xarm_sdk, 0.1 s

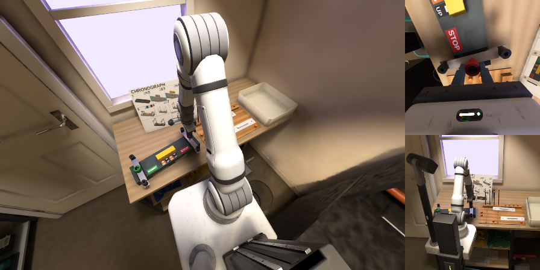R 473 5 115, 0 0 -100, 100 6 0, 33. Base. Head -23 54. Camera -9 121 776, 54 -23 -81, -39 -92 0
arm.set_servo_cartesian([473.0, 5.3, 115.5, 179.7, 0.0, 93.6])
arm.set_gripper_position(253)
base.move(0.0, 0.0, 0.0)
head.move(-22.9, 53.8)

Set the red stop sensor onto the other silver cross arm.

arm.set_servo_cartesian([473.1, 5.3, 112.5, 179.7, 0.0, 93.6])
arm.set_gripper_position(0)
base.move(0.2, 0.0, 0.0)
